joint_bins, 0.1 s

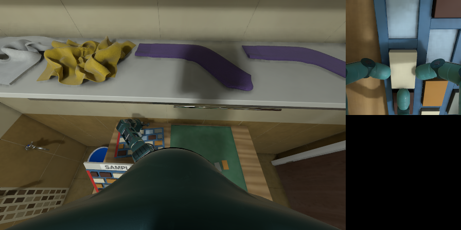R joints -41 28 53 -38 -66 -102, 476 272 19, -1 4 -100, -91 42 2, 36, tips 0 -28 136, 23 13 136, -20 12 135. Torso joints 779. Base. Head 0 57. Camera 100 0 861, 54 0 -84, 0 -100 0

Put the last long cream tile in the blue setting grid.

128 128 127 128 129 129 36 128 128 128 128 128 128 128 128 128 128 128 128 128 128 128
